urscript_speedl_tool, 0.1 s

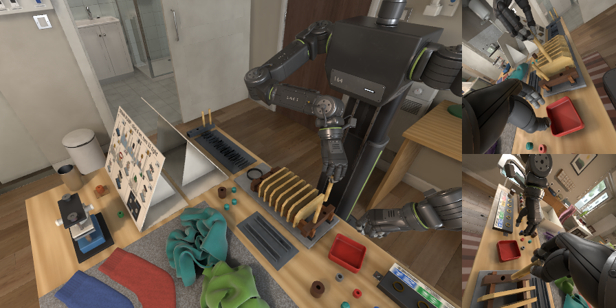R 289 513 493, 0 100 -8, 5 -8 -100, 3, tips 12 31 104, 20 47 105, 5 46 105, -8 36 47, -19 35 42. L 370 591 360, -1 100 1, 91 1 -41, 25, tips 13 -21 105, 20 -57 106, 6 -58 105, -9 -34 55, -18 -32 50. Base. Camera 734, -1 65 76, 100 2 0

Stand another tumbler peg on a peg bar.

speedl(in_tool([0.005, -0.002, 0.121, 0.00, 0.00, 0.00]), a=5) # right
rq_move(255) # right
set_thumb([0.000, 0.000, 0.000]) # right
set_index([0.000, 0.000, 0.000]) # right
set_middle([0.000, 0.000, 0.000]) # right
set_ring([0.000, 0.000, 0.000]) # right
set_little([0.000, 0.000, 0.000]) # right
speedl(in_tool([0.000, 0.000, 0.000, 0.00, 0.00, 0.00]), a=5) # left
rq_move(177) # left
set_thumb([0.000, 0.000, 0.000]) # left
set_index([0.000, 0.000, 0.000]) # left
set_middle([0.000, 0.000, 0.000]) # left
set_ring([0.000, 0.000, 0.000]) # left
set_little([0.000, 0.000, 0.000]) # left
set_base([0.000, 0.000, 0.00])
